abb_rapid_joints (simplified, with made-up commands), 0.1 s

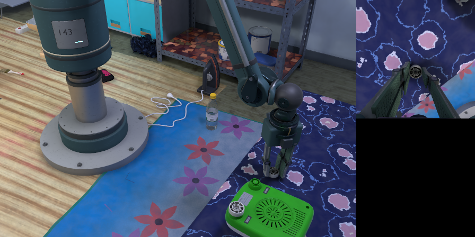R joints -44 79 151 0 90 44, 705 660 40, 0 0 -100, 0 -100 0, 39. Torso joints 51. Camera 1523 187 951, -78 13 -61, 18 98 -2
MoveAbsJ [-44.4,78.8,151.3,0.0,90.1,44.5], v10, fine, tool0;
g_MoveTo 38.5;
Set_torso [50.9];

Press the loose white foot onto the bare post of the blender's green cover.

MoveAbsJ [-43.8,75.4,150.5,0.0,90.1,43.9], v300, fine, tool0;
g_MoveTo 0.3;
